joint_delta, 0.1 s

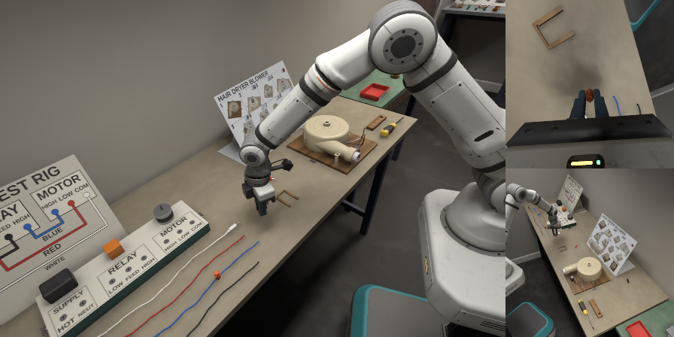R joints -6 40 100 0 41 -37, 610 58 67, 0 0 -100, -68 73 0, 14. Torso joints 555. Base. Camera 395 580 701, 31 -70 -64, -94 -33 -8

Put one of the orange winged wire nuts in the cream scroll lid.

R536446542499513470486 B500500500
